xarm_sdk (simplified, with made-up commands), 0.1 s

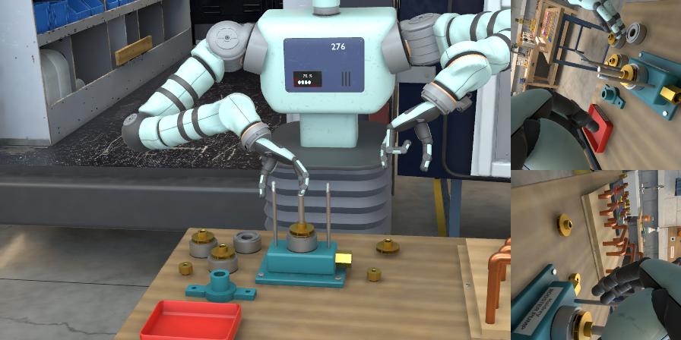R 422 -52 136, 57 5 -82, 1 100 7, 66, tips 12 0 105, 17 78 105, 4 79 105. L 532 191 239, 42 -4 -91, 9 100 0, 36, tips 12 -6 104, 13 -73 105, 5 -36 62. Base. Camera 1831 192 673, -93 -20 -32, -19 98 -4
right.set_servo_cartesian([421.5, -51.7, 136.0, 175.2, 34.6, 176.5])
right.set_gripper_position(696)
right.move_thumb(12.5, -0.1, 104.6)
right.move_index(17.3, 78.5, 105.4)
right.move_middle(3.8, 78.7, 105.0)
left.set_servo_cartesian([532.0, 190.9, 238.5, -180.0, 24.7, 175.1])
left.set_gripper_position(384)
left.move_thumb(12.3, -5.5, 104.0)
left.move_index(13.1, -72.8, 105.2)
left.move_middle(4.8, -36.3, 62.2)
base.move(0.0, 0.0, 0.0)

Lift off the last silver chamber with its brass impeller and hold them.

right.set_servo_cartesian([423.0, -32.9, 122.9, 178.0, 37.7, 185.7])
right.set_gripper_position(700)
right.move_thumb(12.6, 0.2, 104.6)
right.move_index(17.3, 78.7, 105.4)
right.move_middle(3.8, 79.0, 105.0)
left.set_servo_cartesian([531.9, 190.8, 238.5, -179.9, 24.7, 175.1])
left.set_gripper_position(381)
left.move_thumb(12.4, -5.6, 104.1)
left.move_index(13.1, -72.2, 105.1)
left.move_middle(4.8, -36.6, 61.8)
base.move(0.2, 0.1, 0.0)
